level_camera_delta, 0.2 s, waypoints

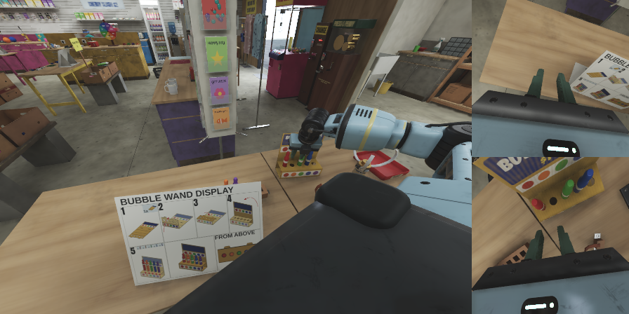R 270 450 527, 4 95 30, 99 0 -13, 28. L -472 279 57, -19 79 58, 95 0 31, 27. Base. Head -33 41. Camera 638, 0 66 75, 100 0 0

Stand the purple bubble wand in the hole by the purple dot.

R415494451500489500500 L500500501500501500500 B500500500
